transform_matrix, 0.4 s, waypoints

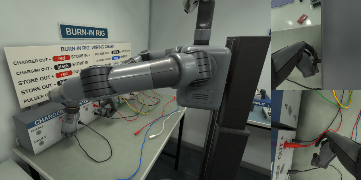R 540 31 65, 48 52 -71, -50 -50 -71, 12, tips 18 26 107, 26 67 109, 6 44 75, -13 40 66. L 638 196 35, 27 -43 -86, 24 -84 49, 0, tips 14 -35 107, 25 -55 109, 6 -45 63, -14 -43 56. Base. Camera 130 707 495, 27 -90 -33, -96 -29 0
right matrix: 0.725 -0.497 0.476 0.540 -0.688 -0.501 0.525 0.031 -0.022 -0.709 -0.705 0.065; gripper: 0.012; thumb: 0.018 0.026 0.107; index: 0.026 0.067 0.109; middle: 0.006 0.044 0.075; ring: -0.013 0.040 0.066
left matrix: 0.931 0.243 0.271 0.638 0.342 -0.837 -0.426 0.196 0.124 0.490 -0.863 0.035; gripper: 0.000; thumb: 0.014 -0.035 0.107; index: 0.025 -0.055 0.109; middle: 0.006 -0.045 0.063; ring: -0.014 -0.043 0.056
base: 0.000 0.000 0.000

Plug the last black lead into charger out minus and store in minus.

right matrix: 0.721 -0.503 0.476 0.540 -0.692 -0.492 0.527 0.031 -0.031 -0.710 -0.703 0.065
left matrix: 0.922 0.291 0.256 0.650 0.370 -0.860 -0.352 0.190 0.118 0.419 -0.900 0.037; thumb: 0.021 -0.055 0.096; index: 0.024 -0.038 0.097; middle: 0.006 -0.044 0.064; ring: -0.013 -0.042 0.057
